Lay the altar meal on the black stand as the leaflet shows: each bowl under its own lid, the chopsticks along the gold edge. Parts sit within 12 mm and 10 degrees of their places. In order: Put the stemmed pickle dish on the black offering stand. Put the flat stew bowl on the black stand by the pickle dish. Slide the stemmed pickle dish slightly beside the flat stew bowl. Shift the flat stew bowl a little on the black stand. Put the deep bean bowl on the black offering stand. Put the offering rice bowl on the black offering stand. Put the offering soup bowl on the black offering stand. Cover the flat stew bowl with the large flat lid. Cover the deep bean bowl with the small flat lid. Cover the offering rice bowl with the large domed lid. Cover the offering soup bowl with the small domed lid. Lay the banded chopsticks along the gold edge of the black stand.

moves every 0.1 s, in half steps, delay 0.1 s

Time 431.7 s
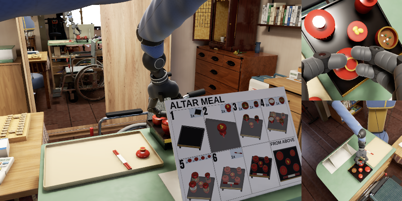C518 R518595487527588539595483474009t500481659i515508659m485517661e525474359

hold
R495500497503500497500
hold
hold
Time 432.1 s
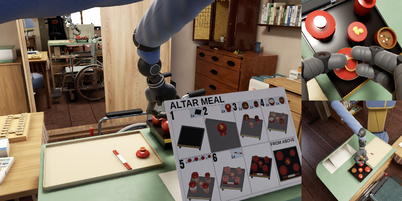C518 R518595487530585543594481473009t500481659i515508659m485517660e526474357

Rt500502499m500496499
Rt500501500m500499500
Rt500499500i500501500m500501500
Rt500498500i500503500m500502500
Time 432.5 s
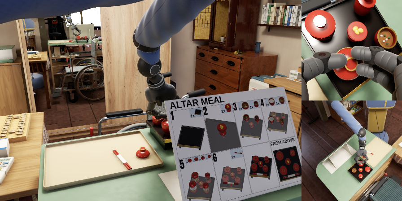C518 R518595487530585543594481473010t500481659i515508659m485518661e526474357

Rt500496499i500504500m500503499
Rt500495500i500505500m500504500
Rt500494500i500513501m500507500
Rt500497500m500503500
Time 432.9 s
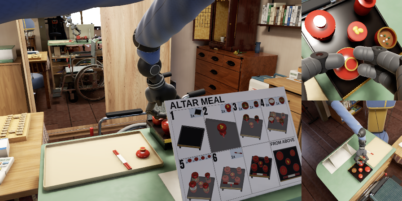C518 R518595487530585543594481473020t500476659i515514659m485522661e526474357

Rt500499500
Ri500504500
Rt500501500
hold
R498492499
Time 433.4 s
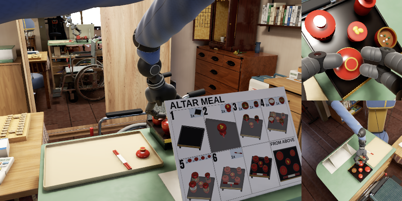C518 R518595487530585543594481473026t500475659i515523660m485524661e526474357

R498476499
R492462494
R470474471
R447500449500502500500e506494486
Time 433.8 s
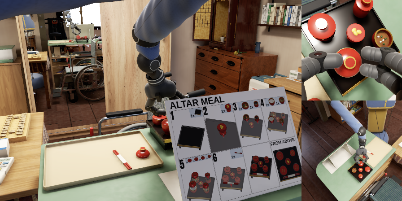C518 R516591484530585543594481473026t500475659i515523660m485524661e527472355

R433526437498502501500e506506492
R428542434498504501500e504514499
R431548437497504503500
R436542442497504503500
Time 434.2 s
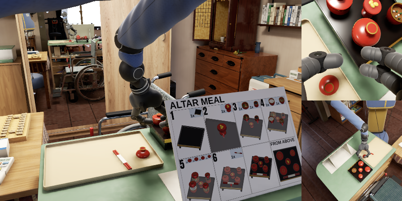C518 R502599470530586542594481471026t500475659i515523660m485524661e528473354

R448528451
R459516462
R477506480
R489500493
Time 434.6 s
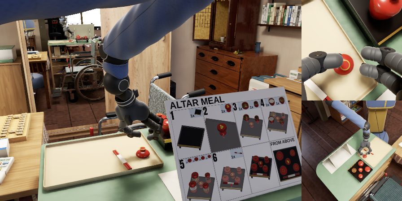C518 R494604462530586541594482470026t500475659i515523660m485524661e528475354

R496498499
hold
R498500501
R498512499
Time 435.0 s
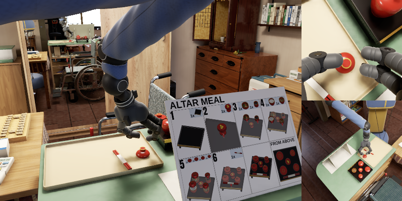C518 R494604462530586541594482470026t500475659i515523660m485524661e528475354

R498528499
R498536501498502501500
R498536501
R496530501
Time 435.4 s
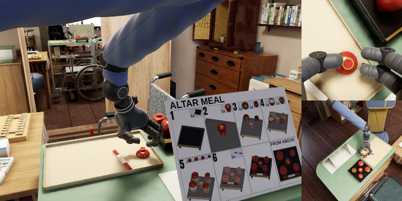C518 R494612462530587540593482469026t500475659i515523660m485524661e528480357

R498522499
R498510499
hold
hold
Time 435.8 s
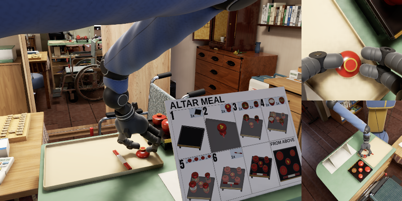C518 R494615462530587540593482469026t500475659i515523660m485524661e528482357

Rt500504500i500496500m500495500
Rt500505500i500495500
Rt500505500i500495500m500494500
Rt500504500i500495500m500494500
Ri500495500m500494500
Rt500498500i500495500m500500499
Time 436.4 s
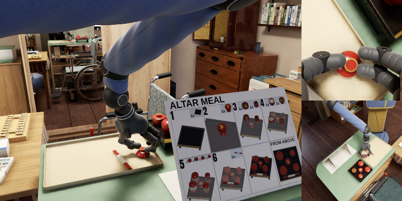C518 R494615462530587540593482469015t500480659i515517660m485518661e528482357

R498498499i500495500
Ri500495500
Ri500495500
Ri500495500
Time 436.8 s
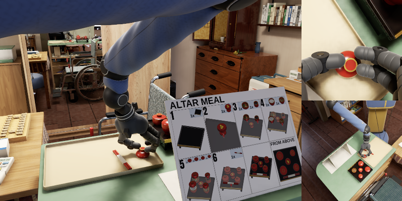C518 R494615462530587540593482469014t500478659i515511660m485518660e528482357

Rt500503499i500500499m500499500
Rt500505498i500499499m500497499
Rt500505498
hold
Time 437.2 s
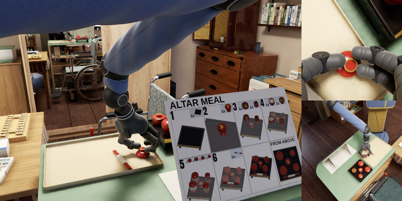C518 R494615462530587540593482469011t500480658i515509659m485518660e528482357

Rm500496499
hold
Ri500499500
R498494499e500498500
R498478499e501488496
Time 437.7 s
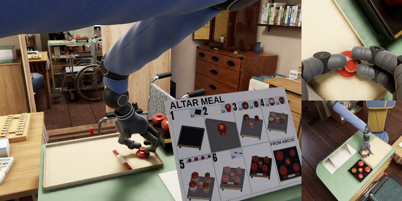C518 R494615462530587540593482469010t500481658i515508659m485518660e528482357

R499460498e503480489
R508442498e506472479
R522430497e510468470
R548436498e514470458
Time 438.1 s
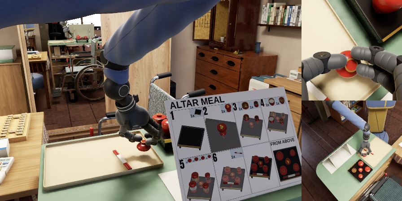C518 R496604462530587540593482469009t500481658i515508659m485518660e529475353

R572444503
R587452511500502500500t500503500m500495498
R588458521
R583462533
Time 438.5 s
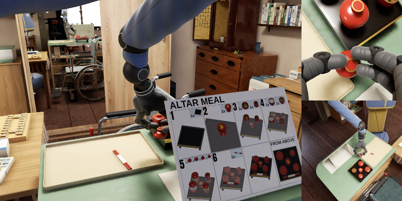C518 R514594465530587540593482469009t500481659i515508659m485518660e532471344

R580462545501502498500
R575466555e493496517
R567472563e486498531
R556480567500502500500e482506543
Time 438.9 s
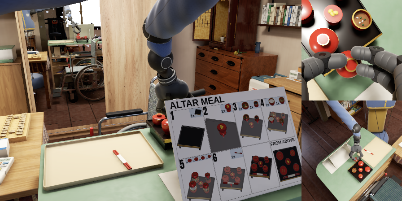C518 R531588476531587540593482468009t500481659i515508659m485518660e531470346

R542490564
R528502552
R515512537
R503510518
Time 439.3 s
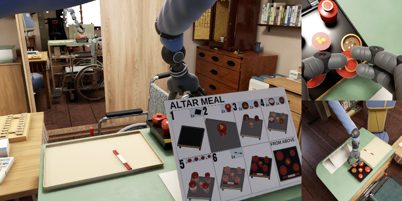C518 R538588488530587539593482467009t500481659i515508659m485518660e527472355

hold
hold
hold
R505500511498500501500
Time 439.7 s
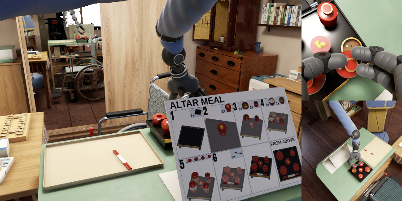C518 R538589489531587539593482467009t500481659i515508659m485518660e527472355

R515504521494500502500
R518504526490500501500
R516504524488500502500
R512506519489502503500
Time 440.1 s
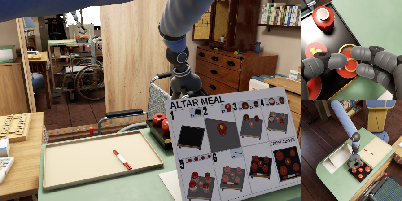C518 R542591494529590533593481468009t500481659i515508659m485518660e523474363

R510510514492500502500
R507510508494500502500
R501510504
R499508502
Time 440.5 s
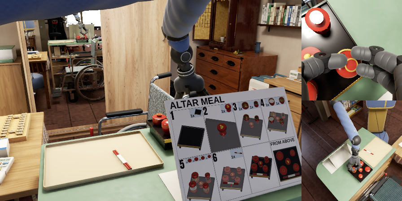C518 R544594496527592529593482469009t500481659i515508659m485518660e520476369

R501508502499500498500
R501504504
R501502504
R498500501505500496500
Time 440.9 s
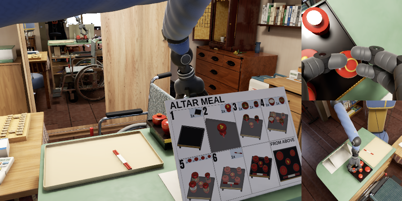C518 R545596497528592529593481469009t500481659i515508659m485518660e519477370

R495502497512500490500
R492502494515500487500
R491502492515500487500
R494502495510500493500
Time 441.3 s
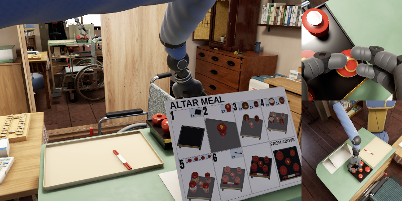C518 R544596496535586537591477467009t500481659i515508659m485518660e522478365

hold
hold
R498500499
hold
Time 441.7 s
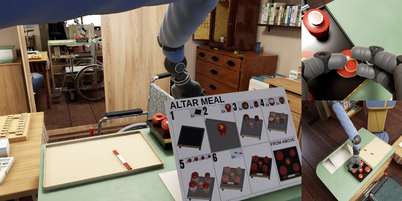C518 R544596496536585538591477466009t500481659i515508659m485518660e523478364

hold
R496488495
R491478490
R480472477
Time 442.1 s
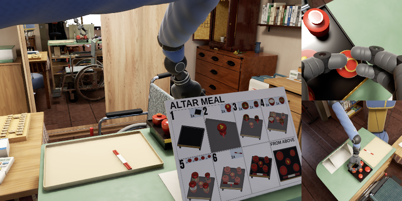C518 R543595495536585538591477467009t500481659i515508659m485518660e523477363

R471474465
R471478467
R478482475
R486490489
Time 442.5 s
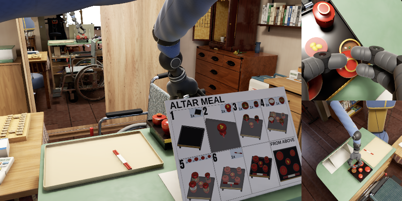C518 R538590489536585539591477466009t500481659i515508659m485518660e526473357

hold
hold
hold
hold
hold
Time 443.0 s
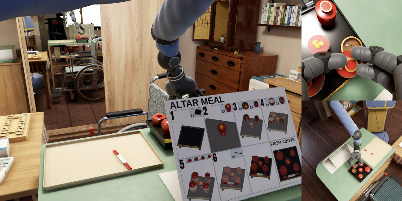C518 R538590489536585539591477466009t500481659i515508659m485518660e526473357

R498494499
R498494499
hold
hold
R505498509497500503500
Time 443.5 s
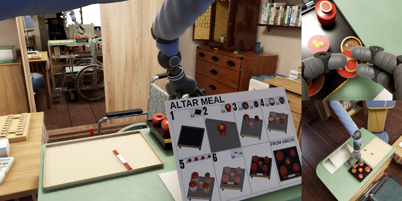C518 R538590489536585538591477467009t500481659i515508659m485518660e526473357

R514500519492500507500
R518502524490500509500
R518502524491500511500
R517504520490500509500
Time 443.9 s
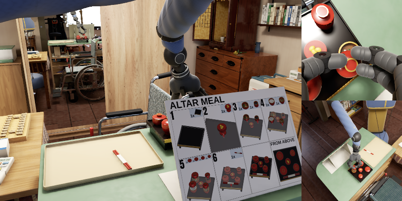C518 R542591493530590533593481468009t500481659i515508659m485518660e523474363

R513506515492500507500
R507508510493500506500
R504508507
R501510504498502501500
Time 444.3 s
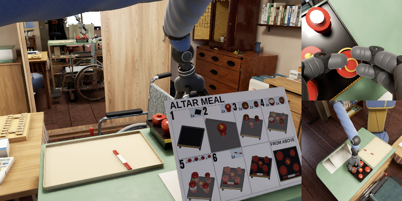C518 R544594496525593528594484469009t500481659i515508659m485518660e520477369

R501510502498500501500
R501504504
R501500504502500499500
R498500501507500494500e502504499
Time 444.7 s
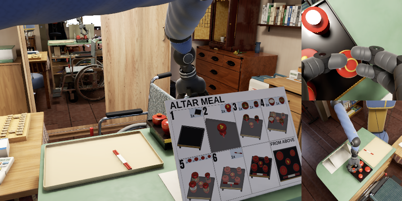C518 R545596497525593528594484469009t500481659i515508659m485518660e519478370

R495502497512500490500
R494502493515500487500
R493502492515500487500
R494500495510500493500
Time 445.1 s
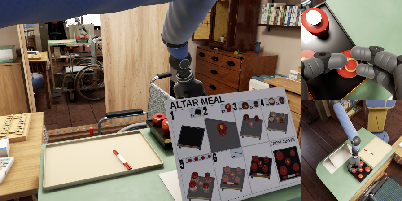C518 R544597496533587536592479467009t500481659i515508659m485518660e522478365

hold
hold
hold
Rm500497499
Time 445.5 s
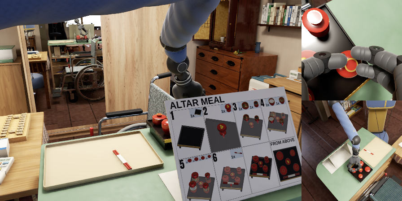C518 R544597497533586538592479467009t500481659i515508659m485518660e523478364

Rt500501500m500499500
Rt500499500i500501500m500501500
Rt500498500i500503500m500502500
Rt500496499i500504500m500503499
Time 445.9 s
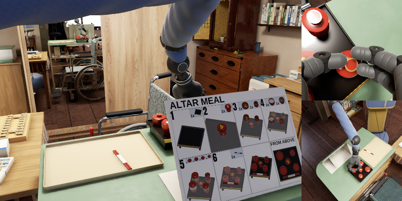C518 R544597496533586538592479467011t500480660i515508659m485519661e523478364

Rt500495500i500505500m500504499
Rt500494500i500513501m500506500
Rt500497500m500503500
Rm500501500
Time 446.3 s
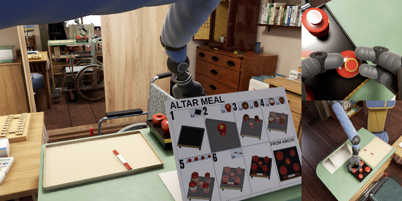C518 R544597496533586538592479467025t500474659i515519660m485524660e523478364

Ri500504500
Ri500502500
hold
R498492499
R498476499
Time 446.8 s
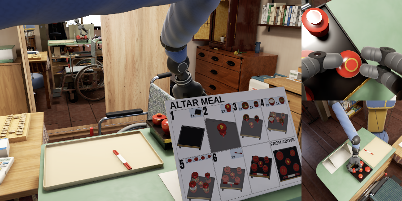C518 R544597496533586538592479467027t500474659i515523660m485524660e523478364

R493458496
R473446485498498501500
R451444471494492502500
R429462459490484503500
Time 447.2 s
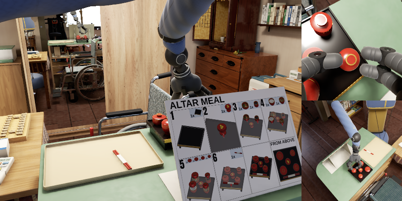C518 R539587493532587537593479470027t500474659i515523660m485524660e524471360

R415484448487478504500
R410504444481474506500
R410512446480472508500
R411518448480470508500e497492503
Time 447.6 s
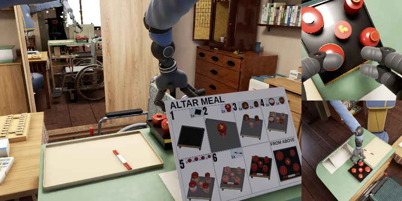C518 R521587481523592532597480489027t500474659i515523660m485524660e525467356

R413520449478470509500e494494508
R416522450478470509500e490494516
R418524452478468509500e491500517
R418526452479468506500
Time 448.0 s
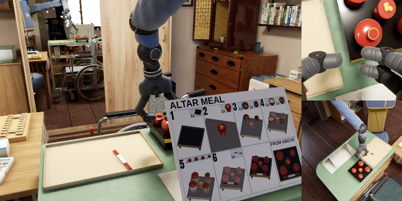C518 R504592470512597522598485515027t500474659i515523660m485524660e524464357

R418530450479470506500
R415534448478470509500
R414538451480470508500
R419540453481474508500
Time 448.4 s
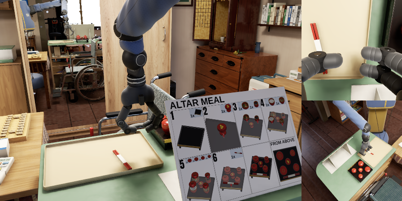C518 R486600459504599509592493538027t500474659i515523660m485524660e521465362

R428540457485478507500
R446538468489484503500
R466534479492490502500e489518524
R483518491
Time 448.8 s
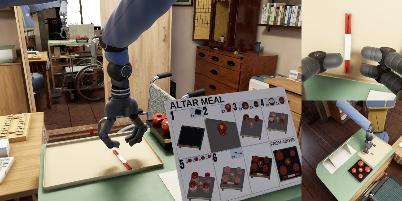C518 R475609452501600501587499549027t500474659i515523660m485524660e519469367

R493504496498498501500
hold
hold
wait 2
R498498501
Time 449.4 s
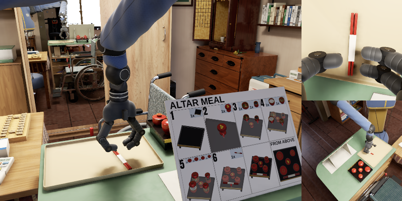C518 R474610451500600500587500550027t500474659i515523660m485524660e518469368

R498500501
hold
hold
hold
R498512499
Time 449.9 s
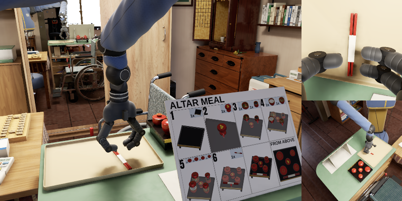C518 R474610451500600500587500550027t500474659i515523660m485524660e518469368

R498528501
R496536501501500502500
R496532501
R498526499500500500500
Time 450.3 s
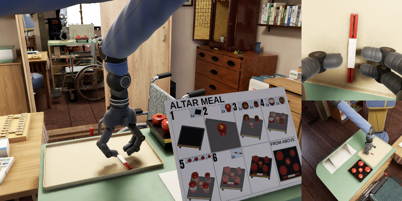C518 R474617452499600500587501550027t500474659i515523660m485524660e518474370

R498520499
R498508499
hold
hold
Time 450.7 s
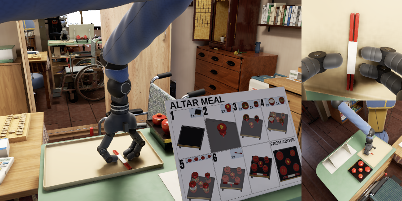C518 R474620452500600500587500550027t500474659i515523660m485524660e518476371

R498498499
Rt500505500i500496500m500496500
Rt500506500i500495500m500495500
Ri500495500m500495500
Rt500504500i500495500m500495500
